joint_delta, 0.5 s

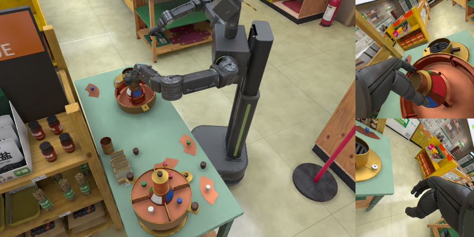R joints 113 77 -118 115 60 -60 59, 511 -361 173, 0 -1 -100, 98 -20 0, 34, tips 12 16 104, 20 62 105, 5 63 106, -8 34 56, -18 32 50. L joints 101 39 -113 99 74 -36 46, 578 82 148, -2 -15 -99, -89 46 -5, 74, tips 13 5 105, 20 -80 107, 5 -83 105, -8 -34 56, -18 -33 50. Torso joints 664. Base. Camera 246 1269 1170, 4 -68 -74, -100 -7 1

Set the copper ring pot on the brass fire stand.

Rt500500500i500500500m500500500l500501500 L488496498497483507511499t500499500i500496498m500502500r500500500l500500500
